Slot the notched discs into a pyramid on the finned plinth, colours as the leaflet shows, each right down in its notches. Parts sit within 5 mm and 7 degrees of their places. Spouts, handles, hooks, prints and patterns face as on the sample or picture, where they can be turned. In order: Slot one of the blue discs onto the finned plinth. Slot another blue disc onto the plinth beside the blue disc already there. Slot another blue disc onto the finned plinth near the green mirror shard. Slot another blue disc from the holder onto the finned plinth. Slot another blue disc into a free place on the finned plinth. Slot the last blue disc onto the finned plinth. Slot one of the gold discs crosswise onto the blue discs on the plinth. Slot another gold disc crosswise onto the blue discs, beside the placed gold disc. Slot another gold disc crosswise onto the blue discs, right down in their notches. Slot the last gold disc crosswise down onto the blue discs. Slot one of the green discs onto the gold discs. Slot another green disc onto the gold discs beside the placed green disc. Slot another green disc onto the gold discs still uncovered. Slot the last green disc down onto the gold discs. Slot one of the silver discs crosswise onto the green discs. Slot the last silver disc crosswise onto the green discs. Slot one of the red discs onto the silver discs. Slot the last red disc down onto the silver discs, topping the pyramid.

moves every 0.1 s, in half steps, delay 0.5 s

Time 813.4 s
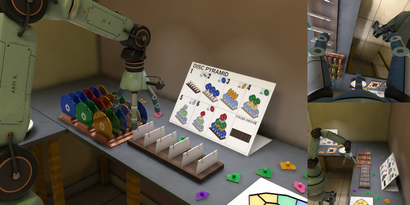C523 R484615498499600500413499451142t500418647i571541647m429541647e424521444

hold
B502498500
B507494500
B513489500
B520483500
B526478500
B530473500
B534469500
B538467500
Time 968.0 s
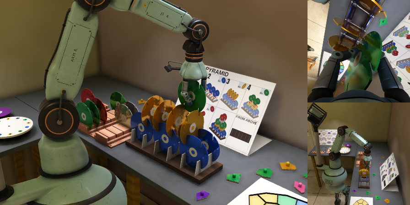C523 R534615527499600499574501567000t500492646i506505646m496505646e455523507

R500498500
R502496500
hold
R502498500
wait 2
R498500502493500493500
R496502504487500487500
R496502502491500491500
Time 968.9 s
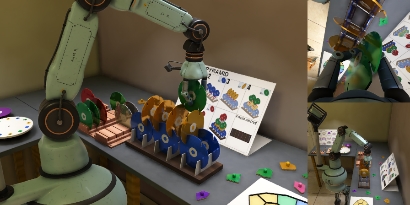C523 R534615527499600499574501567000t500492646i506505645m496505646e455523507

R500502500
R504502498t500522486m524484479
R504502496
R503506494504500506500
R505510494509500509500
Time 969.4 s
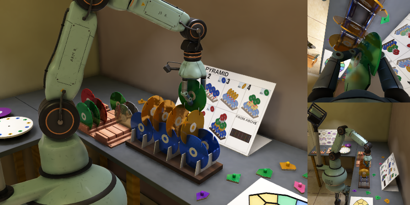C523 R534615527505600493574501567000t500492646i506505645m496505646e452523508

R506516496507500507500
R502524498504500504500
R500528498m523484479
R500530498
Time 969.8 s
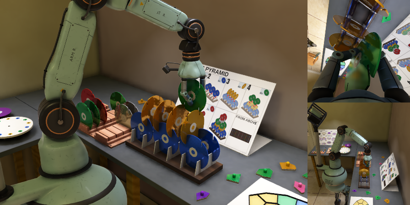C523 R534615527505600494574501567000t500492646i506505645m496505646e453523508

R500530500
R498528500
R500526498
R502522498
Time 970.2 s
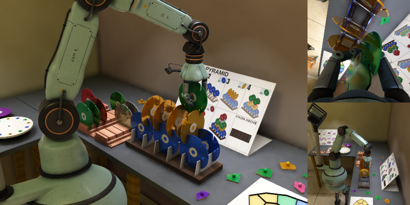C523 R535618527501600498574500567000t500493646i506505645m496505646e456524508

hold
hold
hold
R502524498
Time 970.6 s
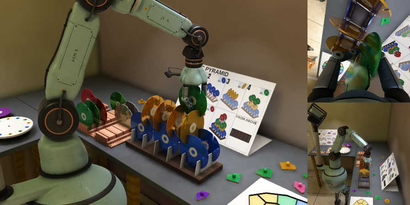C523 R534621527501600499574500567000t500493645i506505645m496506645e457524508

R504530498498500502500
R504534496
R504536496t500520487
R504534496
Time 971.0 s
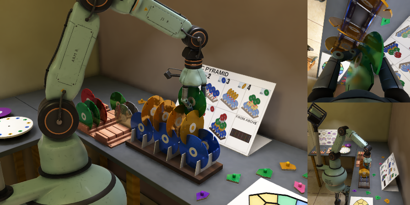C523 R534621527501600498574500567000t500493645i506505645m496506645e457524508

R502530498498500502500
R502530498
Rt500520488m523483480
hold
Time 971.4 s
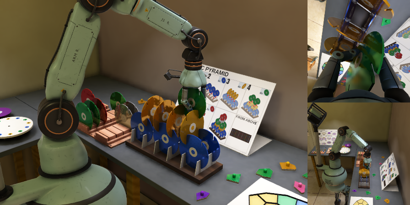C523 R534623527501600498574501567000t500493645i506506645m496506645e458525509

hold
R504520500t500513493i484489489m516488489
R504512500t500503498i496497498m504497498
R504506502t500499500i501501500m499501500
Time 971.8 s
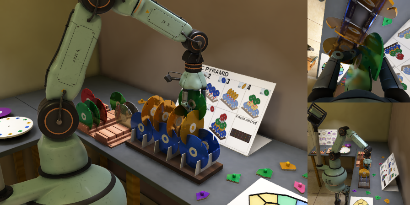C523 R534624527501600497574501567000t500494645i505506645m496506645e458525509

R504500502500500502500t500497500i502502500m497502500
R502492502
R502482500
R500464500t500501499
R500448500t500497499i504502500m496502500
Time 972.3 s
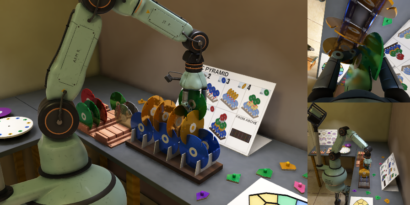C523 R535624527500600497574502567000t500492645i506506645m495506646e459525509

R500432500t500494500i505501501m494502501
R500422500t500493501i506501501m494501501
R500422500t500496501m495500501
R498430502
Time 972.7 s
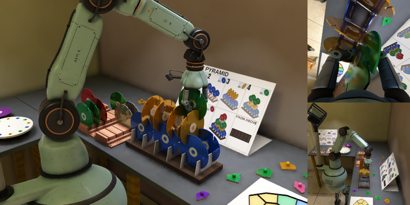C523 R535621527499600497574502567006t500489646i508508645m493508645e458524508

R493448511
R484466521i501500500
R467482541
R455492558
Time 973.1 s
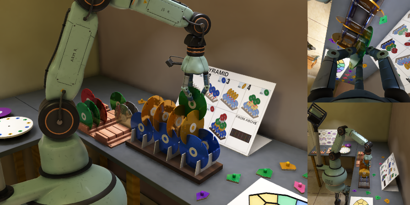C523 R535606527500600497574502567016t500483646i513509646m487509646e453523507

R444504571502500502500
R436512579
R434520582502500502500
R433524584502500502500
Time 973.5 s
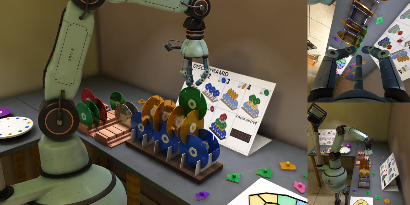C523 R532596530500600497574502567019t500482646i515509646m485509647e450522507

R434526582
R435528584504500502500
R434530582
R434532582502498504500
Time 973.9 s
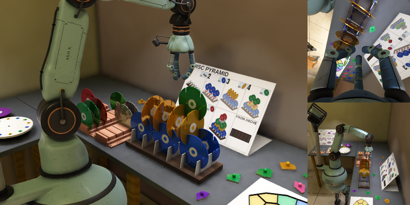C523 R519597546499600498574502567019t500482646i515509646m485509647e443521510

R436534581502498504500
R436536581504500502500
R436536581504500502500
R436536579
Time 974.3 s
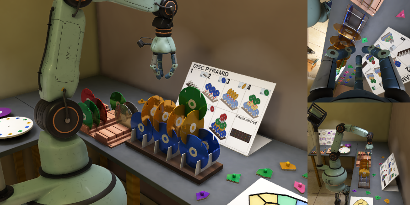C523 R505603564498600499574502567019t500482646i515509646m485509647e439521513

R436540579502500502500
R438542579504500502500
R438542577504498502500
R440544577504498502500
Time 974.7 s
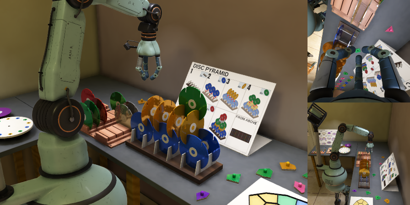C523 R489611584497600500573502568019t500482646i515509646m485509647e438524520

R444544571
R451542564502500502500
R460538549
R471534537502500502500
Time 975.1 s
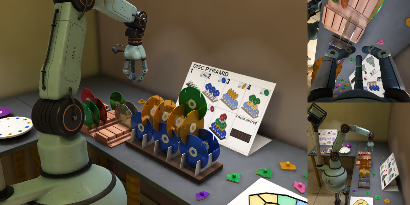C523 R476619599496600501573502568019t500482646i515509646m485509647e438528529

R484530521
R491526511
R496516504
R500508502
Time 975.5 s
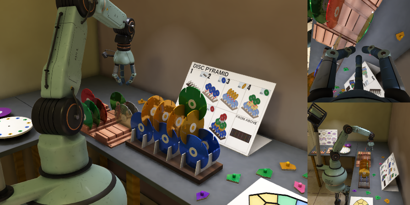C523 R464630615495600501573503568019t500482646i515509646m485509647e437534539

R500504500
hold
hold
hold
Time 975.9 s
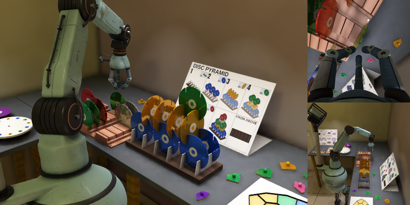C523 R461635619495600502573502569019t500482646i515509646m485509647e437537543

R500510498502500502500
R498520496t500504500i497498500m504497500
R498530498
R498536500t500504500i496498500m504497500
R500530500t500504500i496498500m505497500
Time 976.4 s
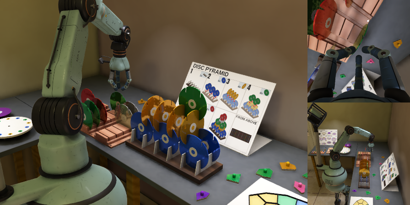C523 R461635619495600502573502569019t500482646i515509646m485509647e437537543

R500520500t500504500i496498500m505498500
R500510500t500504500i496498500m505498500
R500504500t500499500i496498500m501500499
Ri496497500
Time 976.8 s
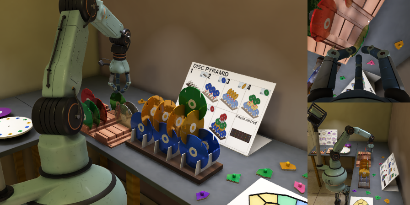C523 R461640618494600503573502568013t500486646i513507646m488507647e438538544

Ri496497500
Rt500501500i499499499m501498500
Rt500510496i490494493m511493494
Rt500518490i481488484m521488485
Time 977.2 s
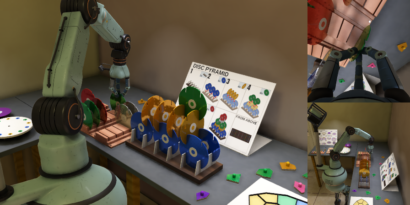C523 R461644618494600503573502569004t500489647i509506647m493505647e438539545

Rt500522486i475485478m526485478
R500498500t500520487m525485479
R500492500i476486480
R500482500m524486480
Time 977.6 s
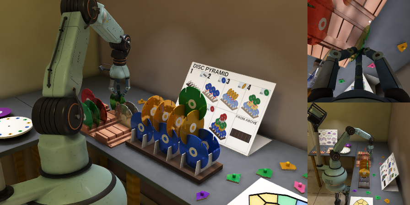C523 R461644618494600503573502568002t500488646i506504646m493504646e438539545

R500466500
R500450500t500519488
R502432498
R503418494
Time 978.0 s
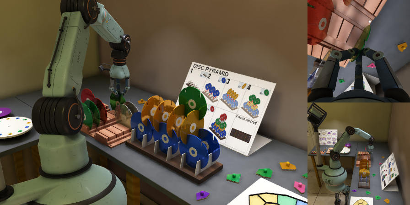C523 R461644618494600503573502569000t500491645i505503645m495503645e438539545

R510406481
R519404468
R528410454498500498500
R537418439
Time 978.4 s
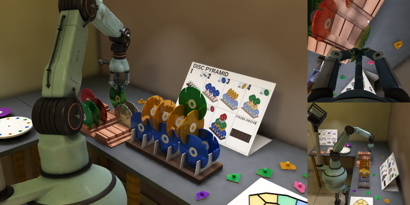C523 R461633618494600503573502569000t500491645i505503645m495503645e437536541

R542428430
R546436424498498500500
R550444420496498498500
R551452416
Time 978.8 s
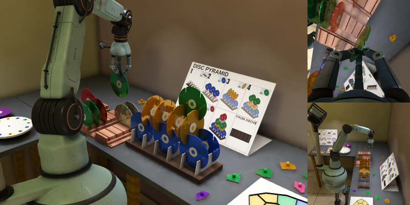C523 R465613612495600503573502569000t500491645i505503645m495503645e435529532

R551460414
R555464411
R557468409496500498500
R555472409
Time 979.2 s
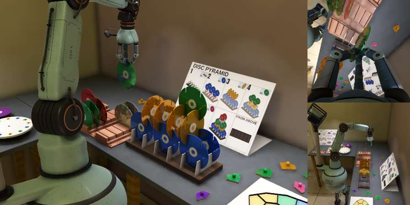C523 R475598595495600503572502569000t500491645i505503645m495503645e434523520

R555476409
R557480407496498498500
R559484407
R559486407
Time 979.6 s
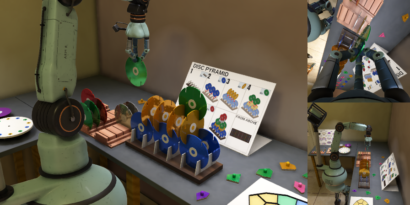C523 R488589574496600502572502569000t500491645i505503645m495503645e432520510

R559490407496500498500
R558492405
R558496405
R557500407498498498500
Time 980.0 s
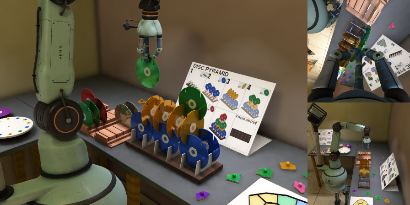C523 R498585556496600501571502570000t500491645i505503645m495503645e431518505

R553506413
R550510422496500498500
R539516439
R528520456
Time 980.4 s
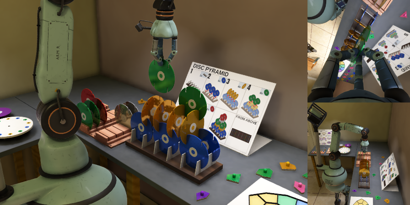C523 R511583535497600500571502570000t500491645i505503645m495503645e433518503

R516522477
R507522491
R502518498
R500510500
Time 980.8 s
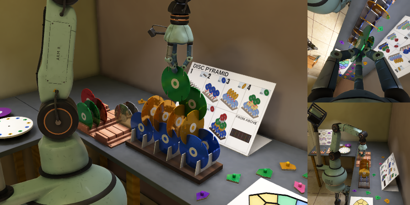C523 R521585519497600499571503570000t500491645i505503645m495503645e438518501

R500504500
R500502500
hold
hold
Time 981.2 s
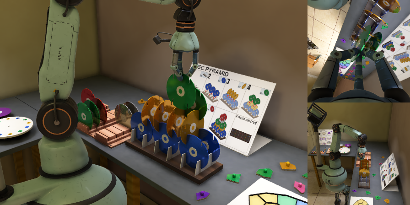C523 R523589515497600498571503570000t500491645i505503645m495503645e440518501

hold
R500508502500502498500
R498518504
R498524504500502500500
R500526502500502500500
R500526502
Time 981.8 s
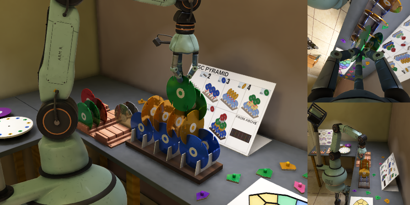C523 R523590515498600498571503570000t500491645i505503645m495503645e440518501

R500522500t500515492i481489486m519489486
R500514500t500505498i493496496m507496496
R500514498t500499500i501500500m499500500
R502518498
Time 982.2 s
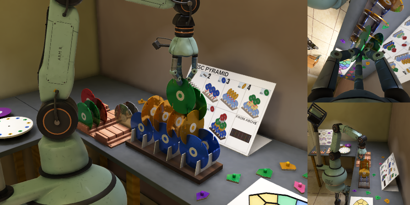C523 R523595516498600498572502569000t500491645i505503645m495503645e440519501

R502518498
R500526500i499499499
R498538500
R500550500502500500500i498499499m501499499
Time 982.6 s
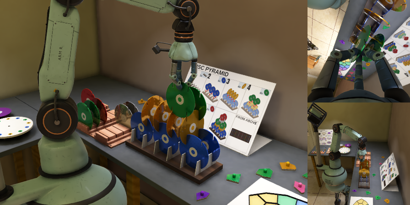C523 R523597516499600498572502569001t500490646i506504646m494504645e440519502

R500556500t500498501i502500501m502498501
R500548498
R500536500
R500520500t500501500i499500500m501499499
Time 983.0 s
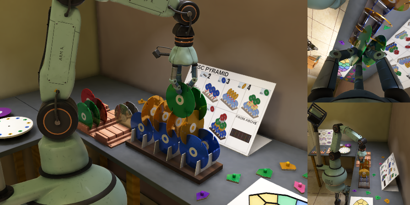C523 R523602516498600498572502569003t500489646i507505646m493505645e441519502

R500510500t500509496i489494493m510494493
Rt500517491i479488485m519488485
Rt500521487i474485479m525485479
R500500500
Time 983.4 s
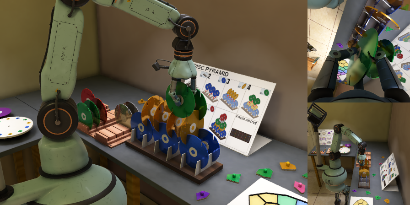C523 R523613516498600499572502569004t500487646i509505646m494504647e444519503

hold
Ri476487481
hold
R500500500502500500500
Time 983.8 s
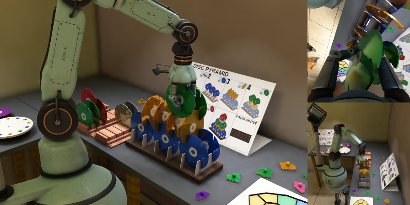C523 R523615516498600499572502569000t500490645i506503645m496503645e445520503

R500502498506500502500
R502506498508500501500
R502514498508502501500
R502524498506502502500t500519489
R502530498
R500526500
R498522500
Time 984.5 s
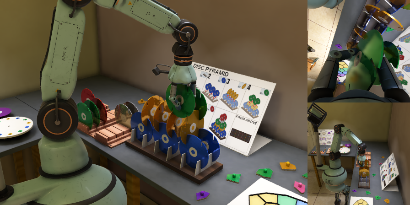C523 R523615516498600502572500569000t500490645i506503645m496503645e445519502

R500518500
R500514502
R500508502
R500506500
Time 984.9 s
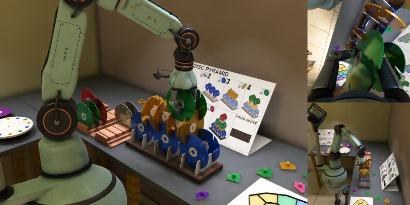C523 R523620516497600505573499568000t500490645i506503645m496503645e447520502

hold
hold
R502512500500500500500
R502518500
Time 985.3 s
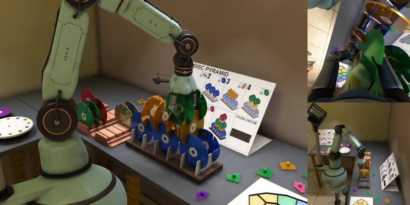C523 R523623516498600505573498568000t500490645i506503645m496503645e448520503

R502522500498500500500
R502526500t500519488
R502526500500500502500
R500528500
hold
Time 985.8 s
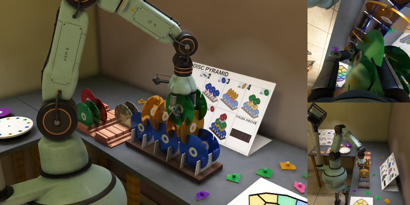C523 R523623516499600505573497568000t500490645i506502645m497502645e448520503

hold
R500518500t500510495i487493491m512492491
R500510500t500499500i499500500m500499500
R500504500t500498500i502501500m498501500
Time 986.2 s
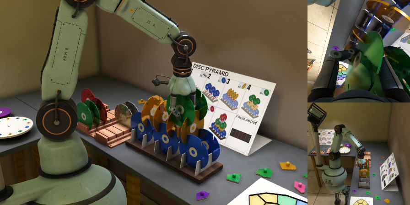C523 R523624515501600504572497569000t500490645i506503645m497503645e447520503

R500498498t500498500
R500490498
R500482500
R500466500
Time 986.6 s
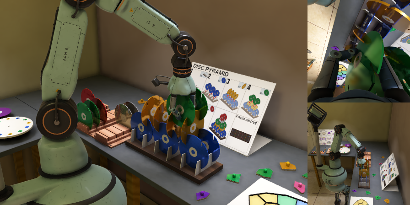C523 R523624515500600504573497569000t500490645i507503645m496503645e447520503

R500448500t500496500i504502500m495502500
R500430500t500494501i505503501m492504501
R500420500t500493501i505504501m492504501
R500422498t500499501i504503501
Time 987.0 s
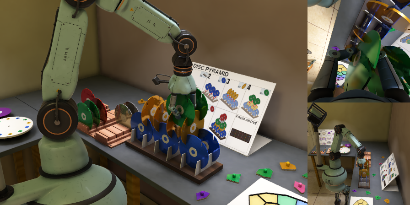C523 R523622515499600504573498569004t500487645i509505646m494505645e447520502

R498434500m497501501
R489452511498500500500
R476468522
R457482538m499500500
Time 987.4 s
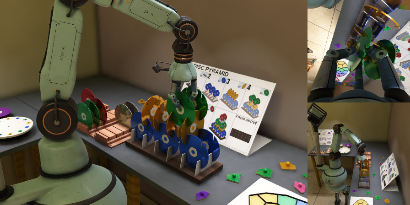C523 R523607515500600504573498569015t500482646i513507646m488507646e441519501

R440494551t500499500
R429506562
R421514569500500500500
R418518571
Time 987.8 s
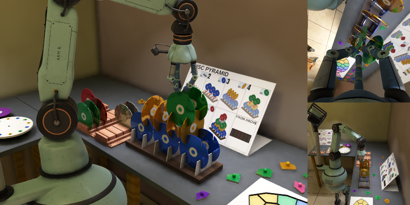C523 R521596518500600503573498569018t500483646i515509646m485508647e437518501

R418522571500500500500
R419526569
R419530569500500502500
R419530569500500502500
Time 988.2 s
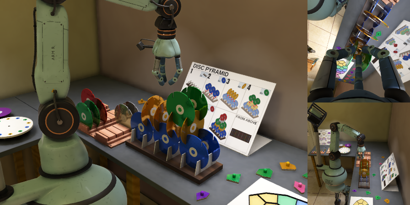C523 R503597532500600502573498569019t500482646i515509646m485508647e426517500

R420532571
R420534571500500502500
R422534571
R422536571500500500500
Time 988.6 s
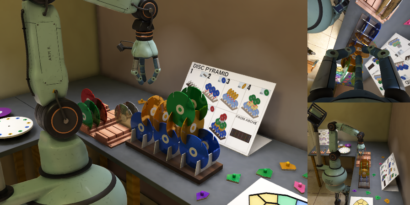C523 R488602545500600501573499569019t500482646i515509647m485508647e419517496

R420538571
R422540571
R421542569
R421544569500500502500
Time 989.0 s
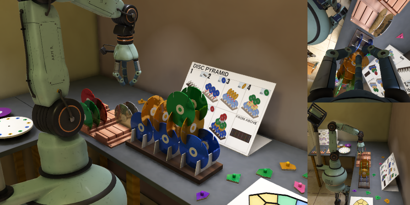C523 R470609560500600500573500569019t500482646i515509647m485508647e419517496

R423544569
R431544562500500502500
R436544555
R450542546
